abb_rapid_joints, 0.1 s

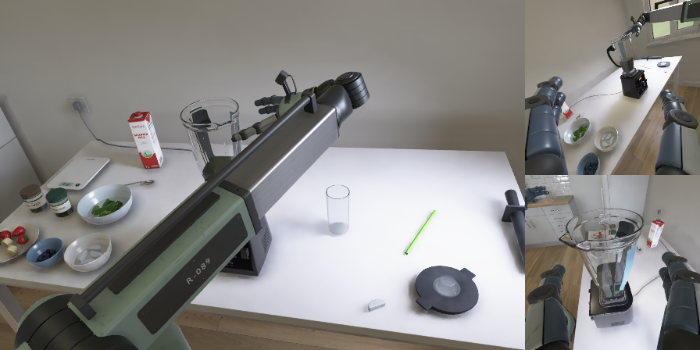R joints 72 98 224 72 -112 1, 426 -635 441, 74 58 -34, 62 -78 0, 126, tips 0 -75 146, 12 74 147, -12 74 147. L joints 11 92 139 86 -103 -21, 591 36 435, -3 -100 -7, -93 5 -37, 126, tips 0 75 145, 12 -74 147, -12 -74 147. Torso joints 682. Camera -348 -265 881, 74 -36 -57, -51 -85 -12
T_ROB_R: MoveAbsJ [72.0,98.3,224.3,71.6,-112.0,1.1], vmax, fine, tool0;
T_ROB_R: g_MoveTo 126.1;
T_ROB_R: Set_thumb [0.0,-74.9,145.6];
T_ROB_R: Set_index [11.5,73.7,146.7];
T_ROB_R: Set_middle [-11.5,73.7,146.7];
T_ROB_L: MoveAbsJ [11.4,92.0,139.4,86.3,-103.0,-20.8], vmax, fine, tool0;
T_ROB_L: g_MoveTo 126.1;
T_ROB_L: Set_thumb [0.0,75.2,145.4];
T_ROB_L: Set_index [11.5,-74.1,146.5];
T_ROB_L: Set_middle [-11.5,-74.1,146.5];
Set_torso [682.4];

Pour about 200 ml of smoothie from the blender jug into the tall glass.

T_ROB_R: MoveAbsJ [72.0,98.0,223.9,71.4,-111.9,0.8], vmax, fine, tool0;
T_ROB_R: Set_index [11.5,73.6,146.8];
T_ROB_R: Set_middle [-11.5,73.6,146.8];
T_ROB_L: MoveAbsJ [11.4,91.6,139.8,86.2,-103.0,-21.2], vmax, fine, tool0;
Set_torso [656.0];
